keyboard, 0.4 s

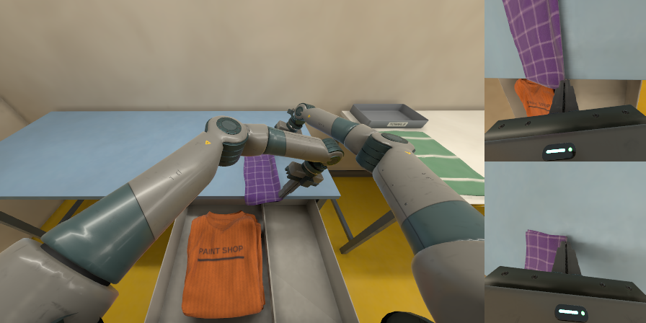R 164 581 674, -42 90 11, 91 42 1, 2. L 168 581 382, -41 91 -1, 91 41 1, 2. Base. Head 0 45. Camera 1426, 0 71 70, 100 0 0

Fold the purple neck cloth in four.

R> d8 w3 x2 L> w3 x2
